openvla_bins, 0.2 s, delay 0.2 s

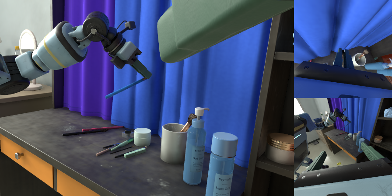R 71 -33 124, -27 5 96, 96 -9 27, 110. L -2 -75 793, 67 61 42, 44 14 -89, 8. Camera 328, 6 -97 -22

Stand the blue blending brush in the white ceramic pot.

128 128 128 128 128 128 255 145 127 116 137 146 105 11
